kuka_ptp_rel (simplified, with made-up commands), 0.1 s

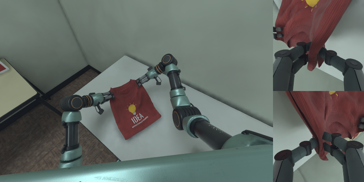R joints 35 0 70 47 -102 -113, 584 -74 145, -4 71 -70, -55 57 61, 5, tips 0 -9 143, 12 13 146, -12 12 146. L joints -4 2 121 35 -83 -64, 490 116 146, 49 -54 -68, -12 73 -67, 2, tips 0 8 141, 12 -11 145, -12 -11 145. Torso joints 718. Base. Head -6 54. Camera 126 -7 710, 58 -6 -81, -10 -100 0

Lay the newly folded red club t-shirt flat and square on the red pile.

R: PTP_REL {A1 -0.27, A2 0.27, A3 1.50, A4 0.79, A5 -0.34, A6 0.09}
R: GRIP(0.0)
L: PTP_REL {A1 -0.35, A2 0.12, A3 1.21, A4 0.22, A5 0.15, A6 0.23}
L: GRIP(0.0)
